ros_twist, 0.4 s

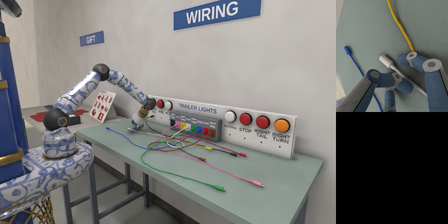R 539 12 16, 2 67 -74, -1 -74 -67, 31, tips 0 26 111, 21 7 145, -22 6 143. Base. Camera -343 -999 426, 76 61 -22, 62 -78 -1

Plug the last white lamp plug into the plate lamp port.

twist: {linear: {x: 0.000, y: 0.000, z: 0.000}, angular: {x: 0.00, y: 0.00, z: 0.00}}
gripper: {position: 0.031}
thumb: {thumb_x: 0.000, thumb_y: 0.000, thumb_z: 0.000}
index: {index_x: -0.056, index_y: 0.008, index_z: -0.004}
middle: {middle_x: -0.002, middle_y: 0.000, middle_z: -0.001}
cmd_vel: {linear: {x: 0.000, y: 0.000}, angular: {z: 0.000}}
